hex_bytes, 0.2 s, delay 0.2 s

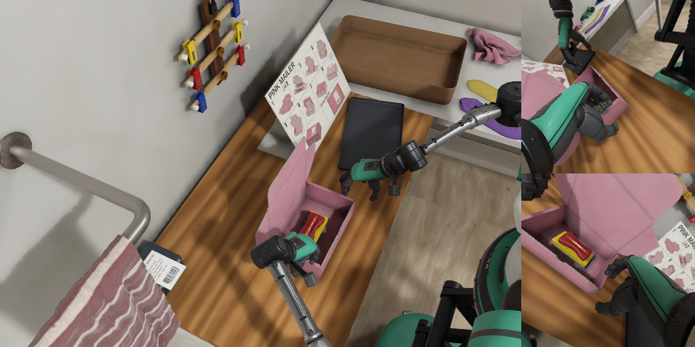R 243 1066 753, 1 100 0, -92 1 39, 59, tips 15 10 125, 24 83 126, 6 84 125, -10 40 66, -21 39 60. L 71 1068 532, 2 100 -2, -68 0 -73, 38, tips 15 -20 124, 21 -73 126, 4 -74 125, -12 -73 121, -27 -76 109. Base. Camera 1195, -3 79 62, 100 4 0

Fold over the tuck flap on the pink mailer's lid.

8008008008008008006388008008008008008008008008008008008008008008007FD7FC8008008008009AA8008008008008008008008008008008008008008008008057F3800
